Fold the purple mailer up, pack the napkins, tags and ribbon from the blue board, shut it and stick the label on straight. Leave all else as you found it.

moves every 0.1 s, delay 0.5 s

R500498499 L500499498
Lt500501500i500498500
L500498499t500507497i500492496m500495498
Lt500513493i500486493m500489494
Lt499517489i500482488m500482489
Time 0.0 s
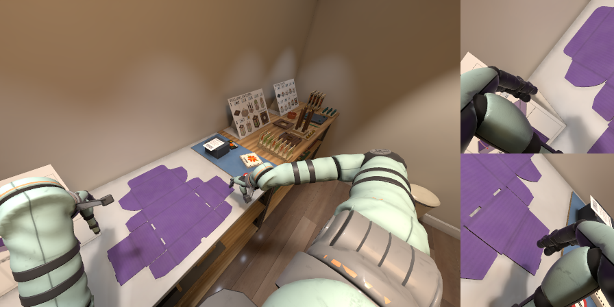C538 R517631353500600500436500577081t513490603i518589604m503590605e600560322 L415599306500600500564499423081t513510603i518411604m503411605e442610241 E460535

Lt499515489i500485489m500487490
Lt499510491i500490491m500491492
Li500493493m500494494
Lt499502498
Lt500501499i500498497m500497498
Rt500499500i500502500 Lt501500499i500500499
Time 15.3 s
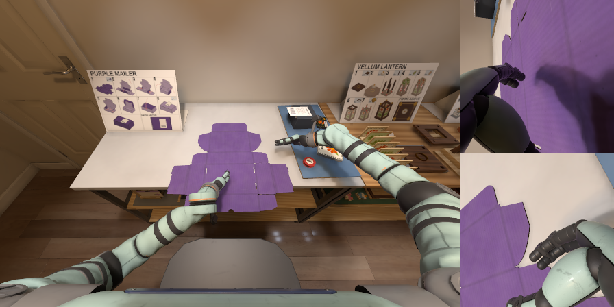C552 R555627365401514500511583554042t513510605i518565605m504565606e611582281 L487646321462583541428501431081t513531589i518390590m504389591e424620250 E500549

hold
Li500499500
L499499499501500500500
L499500499506500500500i501500499
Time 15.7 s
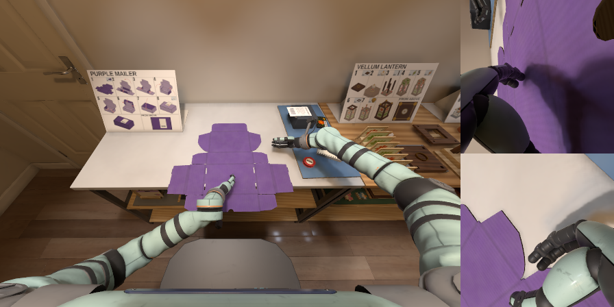C552 R553631369402510519516593534035t513515604i518562605m504563605e610582283 L490650320462582544426502433081t513531589i518390590m504389591e425621251 E500549

L500500499512500500500
L499500498515500500500
R497499499499499501500 L499501497515500500500t501500500
R487501501499498506500 L499502498515500500500
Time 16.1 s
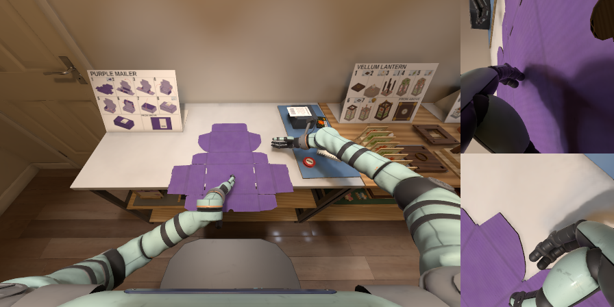C552 R553631369403510520517593533039t513514604i518565605m504565605e610581283 L490650320463582544426502433081t512531589i517389590m504389591e424620251 E500549

R476502503500497511500 L499501499514500499500t502500500
R472502503500496513500 L499500499509500499500i499500501
R472501504500496512500
R474500504500497511500 Lt502500500
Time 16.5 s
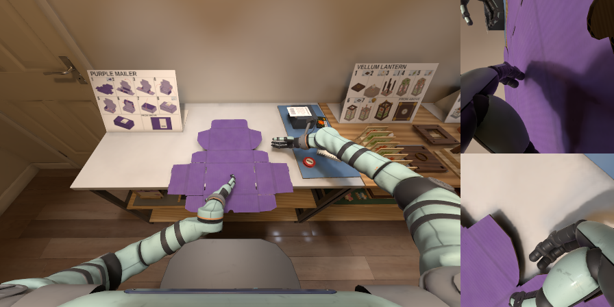C552 R552631369402510520516593532039t513514604i518565605m504565605e609582284 L490650321462571559426515435081t512531589i518390589m504389591e422621248 E500549

R475499503500497510500
R475499504501497509500
R477499504500497508500e469509509 L499499499500500500500
R486498502500499505500e479506505 L499499500494500500500
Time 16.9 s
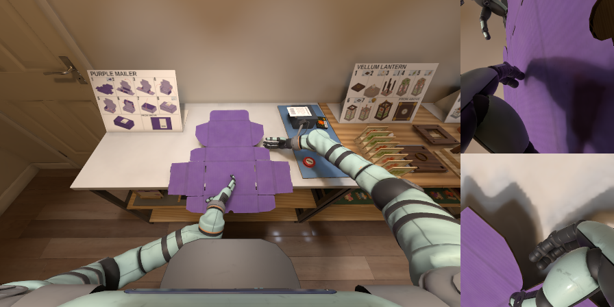C552 R543632370401494515499595532039t513514604i518565605m504565605e602588286 L490651321462563568426524437081t512531589i518390589m504389591e422621246 E500549

R495499499e493503501 L499498500488500500500t502500500
R499499499502500500500e496501501 L500497500486500499500
R500500500503500500500e494502501 L500498501486500499500t499500500i501500500
R500500501504500500500i500499500 L500498501486500500500i502501500
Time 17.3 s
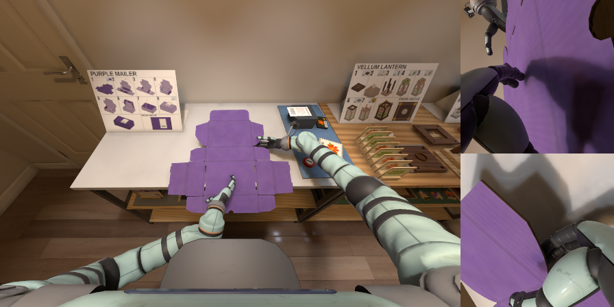C552 R532632372403479509483593532039t513514604i518565605m504565605e590592290 L490651321462563568426524437081t512531589i518390590m504389591e422621246 E500549

R499500501504500500500 L500499501486499501500i503501501
R499500502504500500500m500499500 L501501500493496504500
R500499501505500500500i500498500 L502502498500493507500i505503503e519504499
R500495495511500501500 L503503497503491509500m500501500
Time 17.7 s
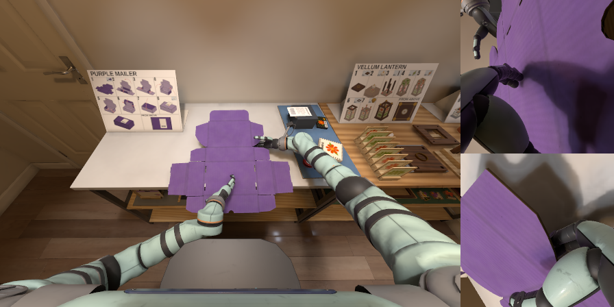C552 R530632373403476508480592533040t513514604i518566605m504566605e585594291 L490651321463574556426513434081t514531589i516389589m504389591e423621247 E500549

R499490490518499502500 L503504497504491510500i506505504
R500487487521499502500m500498500 L503504498504490510500
R500487486522499501500i500497499 L502505498503491510500i507506505
R499488484522497500500i500496499m499497499 L500505499501494507500i507507506m501500500
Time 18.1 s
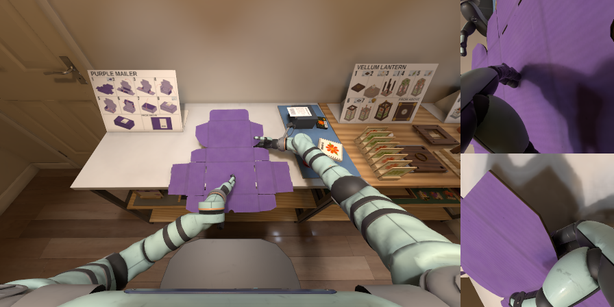C552 R530633374403476506480590540040t513514605i518566606m504566605e582595292 L491650320458579545429503429081t513531589i514387587m503389591e429622249 E500549

R499488482521495499500i500495499 Li508508506
R499489480520494496500m499496499 Li509508507
R500490478520494494500 L497502501498499503500i509509507
R500491476519494493500i499497500 Li509509507
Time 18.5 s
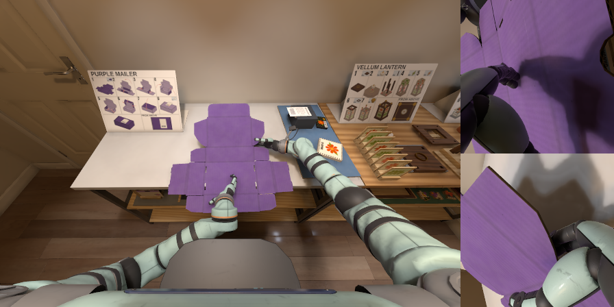C552 R529628369404474498478573565041t513513605i518567606m504567606e586601284 L492650319444570545439502421081t513531589i513387586m502389591e437623246 E500549

R499493476519495491500 Li510510508
R499496477519496490500 Li510510508
R499498477518496490500m501496499 Li510511508
R499501477518497490500
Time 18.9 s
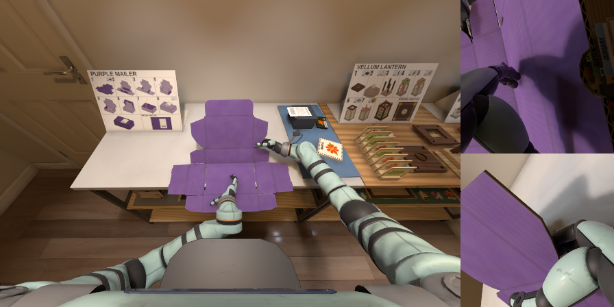C552 R530625360403483483476551583039t513513605i518565605m503566605e589605276 L492651319443569544440502420081t513531589i515387587m503389591e438623246 E500549

R499503477519498490500i500500501 Li509511507
R499505478518499490500i500501501m500496500 Li509512507
R499507480518500489500i500502500 Lt501500500
R498509481519500489500
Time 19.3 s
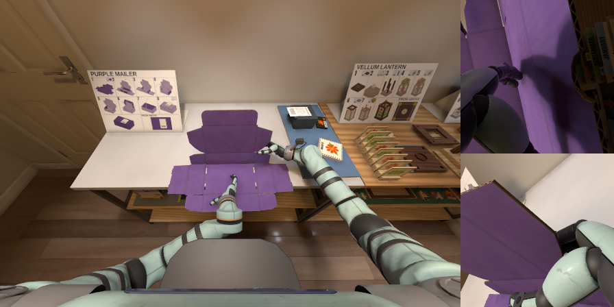C552 R529624351403501475477532592039t513513605i517563605m503566605e593608270 L492651319442569544440501420081t512531589i517388589m503389591e438623246 E500549

R498511481519501490500 Li509512508
R498513481519502491500m499497499 Li509513508
R498515482519502493500
R498518482520502496500
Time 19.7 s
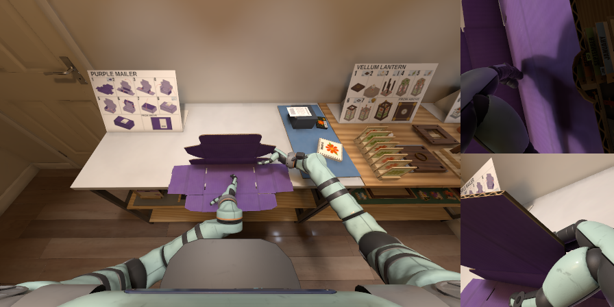C552 R529627341406527479479505598038t513513605i517564606m504565605e597612258 L492650319442569544440502420081t512531589i517388589m503389591e439623246 E500549

R498520483519502498500m499497499 Li509514508
R498518486514501499500 Lt501500501
R498516490508500499500
R497512494t500503500i500497500m498495500 Li509514508
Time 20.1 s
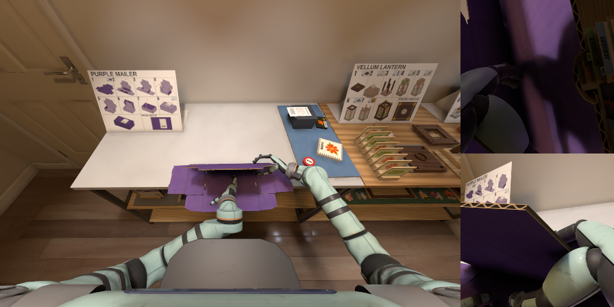C552 R529632334410543490480481596039t513513605i517565605m504565605e595615249 L492650319442569544440502420081t513531589i517389589m503389591e439623246 E500549

Rt500509499i500492500m498492500 Lt500499500
R497506499t501516497i500488498m498490499 Lt499499500i509514508
Rt501519495i499484497m498488498
Rt501512497i499486498m498488499 Lt501500500
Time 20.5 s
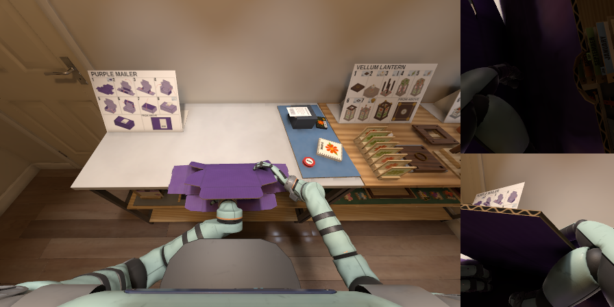C552 R530639329411546505482455588045t513513605i518568605m505574605e583621236 L492650319442569544441502420081t513531589i518389589m503389591e439623247 E500549

Rt500501500i499490499m498491500
Rt499491503i500494500m498493500 Li509515509
Rt499489503i500496500m498494500
Rt500490502i500496500m498494500
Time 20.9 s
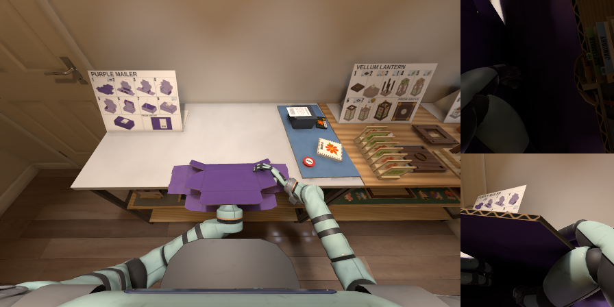C552 R530640328411546506482455587030t513527602i518566605m505573605e583621236 L492650319442569544441502420081t512531589i518389589m503389591e439623246 E500549

Rt500493501i499496500m498494500
Rt500494501i499497500m498494500
hold
Rt500501500i499494499m498493500
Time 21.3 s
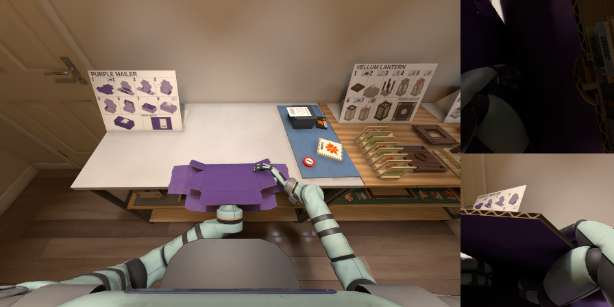C552 R530640328411546506482455587033t513525603i518566605m506574605e583621236 L492650319442569544441502420081t513531589i518389589m503389591e439623246 E500549

Rt500505499i499492499m498492500 Lt501501499
Rt501509498i499490499m498490500 Li509516508
hold
Rt500503499m498491499
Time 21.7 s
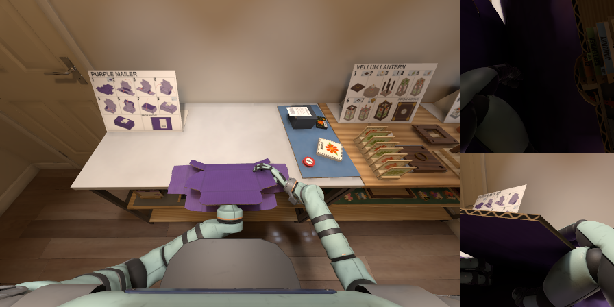C552 R530640328411546506482455587042t513517605i518568606m506575605e583621236 L492650319442569544441502420081t513531589i518389589m503389591e439623247 E500549

Rt500498500i499492499
Rt499495501i499494499m498493499 Li509515509
Rt499494501i499495499m498493500
Rt500497501
hold
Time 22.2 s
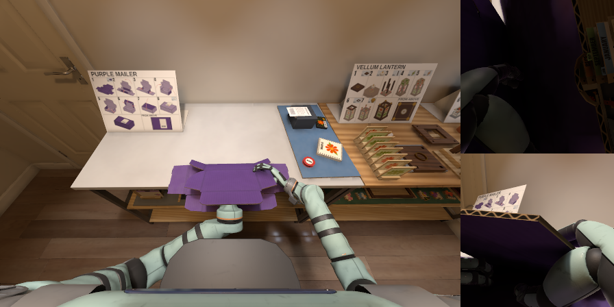C552 R530640328411546506482455587033t514525603i518567605m506574605e583621236 L492650319443569544441502420081t513532589i518390589m503389591e439623246 E500549

Rt500502500i499493500m498492500
Rt500503500i499492500
hold
hold
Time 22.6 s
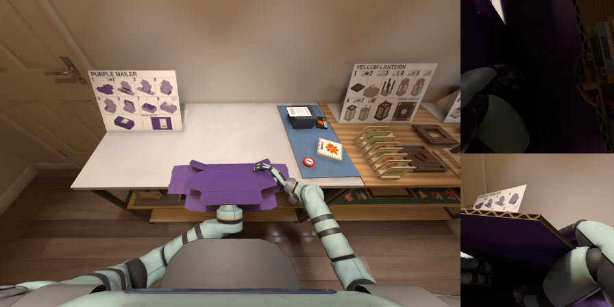C552 R530640328411546506482455587037t513521604i518567605m506574605e583621236 L492650319443569544441502420081t513532589i518390590m503389591e439623247 E500549

Rt500499500i500493499 Lt500499500i509515508
Rt500497500i500494499m498493500
Rt500496500i499495499
hold
Rt501500500i499494500
Rt500504500i499492500m498492500
Rt501507498i499490499m498491499
Rt500506499
Rt500502499i499491499
Rt499498501i499493500m498492500
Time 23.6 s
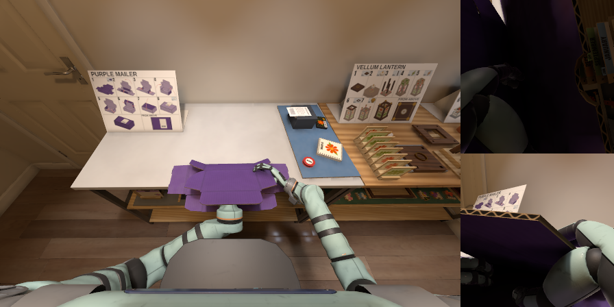C552 R530640328411546506482455587039t513519604i518567605m506574605e583621236 L492650319443569544441502420081t513531588i518390590m503389591e439623247 E500549

Rt499495501i499494500m498493500
Rt500495501i500495499
Rm498493500
hold
Rt500501500i499494500
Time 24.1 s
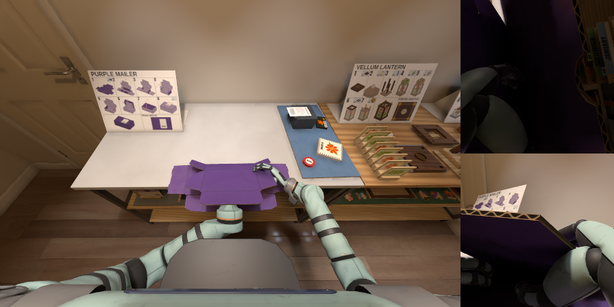C552 R530640328411546506482455587034t513524603i518567605m506574605e583621236 L492650319443569544440502420081t513531588i518390590m503389591e439623246 E500549

Rt500503500i499493500m498492500
Ri499492500
hold
hold
Rt500498500i499494499m498493500 Li509515507
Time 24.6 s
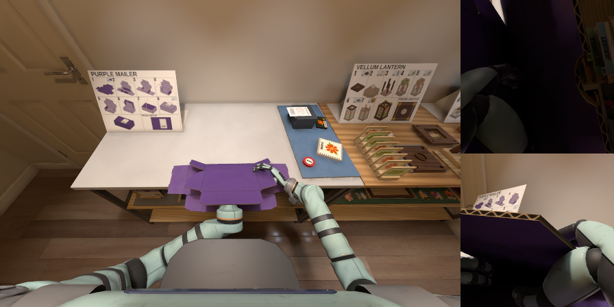C552 R530640328411546506482455587038t513520604i518567605m506574605e583621236 L492650319443569544441502420081t513531588i518390590m503389591e439623246 E500549

Rt500496500i499495499
Rt500495500m498494500
Rt500497500
Rt500502500i499493500m498492500 Li509514508
Rt500507499i499490499m498491499
Rt501510498i499488499m498490499
Rt500507499i499489499
Rt500501500i499491499m498491500 Li509514509
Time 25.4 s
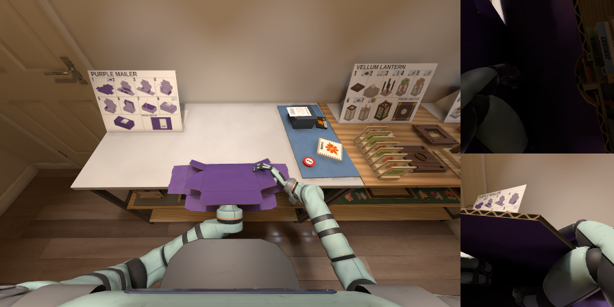C552 R530640328411546506482455587040t513519604i518567605m506574605e583621236 L492650319442569544441502420081t513531588i518390589m503389591e439623246 E500549

Rt499495501i499493499m498493500
Rt499492501i499495499
Rt500493501i499496500m498494500 Lt500501500
Rt500495501
